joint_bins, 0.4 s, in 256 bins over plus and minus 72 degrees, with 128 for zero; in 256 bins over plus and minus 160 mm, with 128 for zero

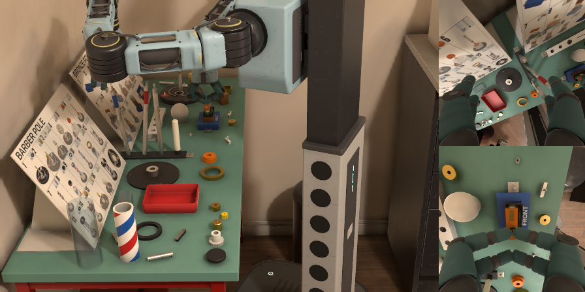R joints 94 45 -122 120 77 -63 -128, 371 -158 78, 0 0 -100, -91 -41 0, 1, tips 19 -8 109, 19 10 110, -19 6 108, -19 -6 108. L joints 88 43 -77 101 91 -102 143, 472 161 282, 0 0 -100, -10 -100 0, 112, tips 19 66 131, 19 -66 131, -19 -66 131, -19 66 131. Torso joints 715. Base. Camera -556 1457 906, 43 -77 -47, -89 -46 -5

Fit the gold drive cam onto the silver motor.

128 127 125 127 127 130 129 0 128 128 128 128 128 128 128 128 128 128 128 128 128 128 128 128 128 128 128 255 128 128 128 128 128 128 128 128 128 128 128 128 128 128 128 128
